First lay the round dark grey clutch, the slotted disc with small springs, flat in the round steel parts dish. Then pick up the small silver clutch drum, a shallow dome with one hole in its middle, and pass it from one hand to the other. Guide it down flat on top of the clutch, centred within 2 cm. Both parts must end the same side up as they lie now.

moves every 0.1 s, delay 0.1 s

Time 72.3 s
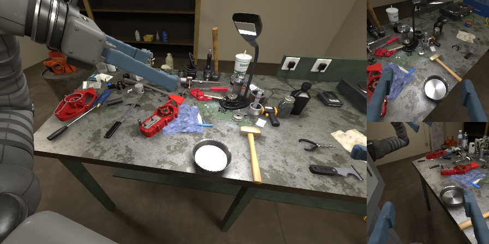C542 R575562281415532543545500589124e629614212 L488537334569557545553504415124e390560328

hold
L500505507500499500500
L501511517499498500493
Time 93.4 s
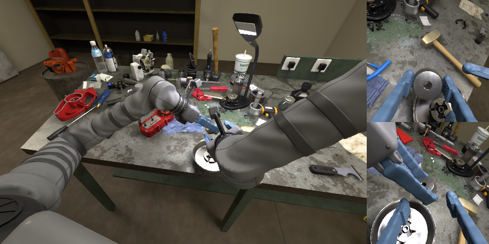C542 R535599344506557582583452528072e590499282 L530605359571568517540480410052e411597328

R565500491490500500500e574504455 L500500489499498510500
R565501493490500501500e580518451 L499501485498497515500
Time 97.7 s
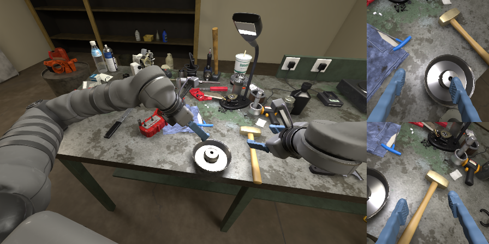C542 R568599340504571571584459536075e627509258 L511599353550580532554500416083e399573332

L483489515506500491500
L491494508
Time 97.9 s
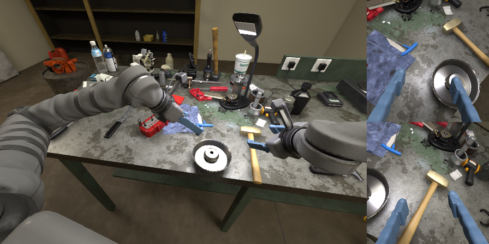C542 R568599340504571571584459536075e627509258 L507596356555576535554500416083e393574328

hold
hold
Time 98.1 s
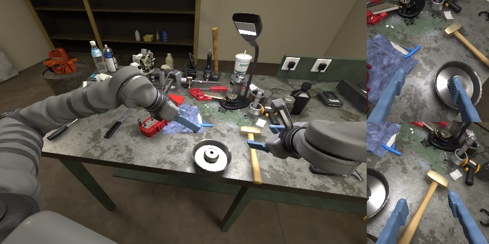C542 R568599340504571571584459536075e627509258 L506596357556574536554500416083e391574326

hold
hold
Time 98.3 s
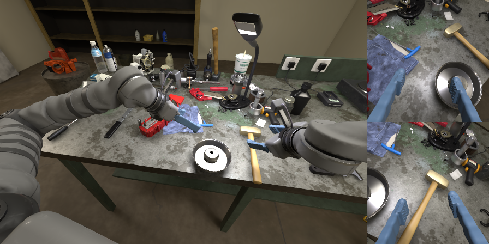C542 R568599340505571571584459536075e627509258 L506596357556574536554500416083e391574326

L500500500
hold
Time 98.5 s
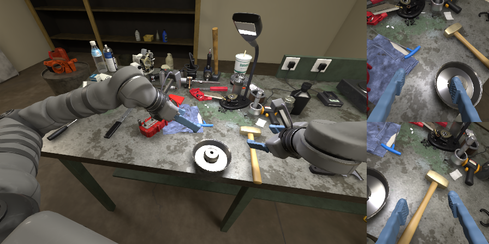C542 R568599340505571571584459536075e627509258 L506596357556574536554500416083e391574326

hold
hold
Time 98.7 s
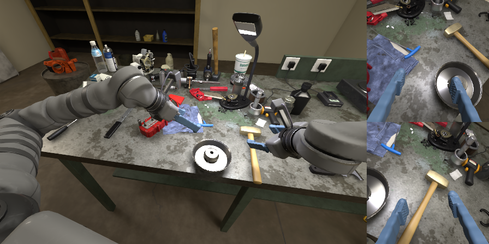C542 R568599340505571571584459536075e627509258 L506596357556574536554500416083e391574326

hold
hold
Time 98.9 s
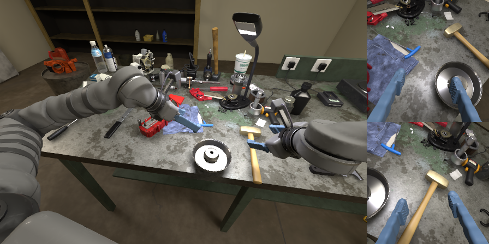C542 R568599340505571571584459536075e627509258 L506596357556574536554500416083e391574326

done
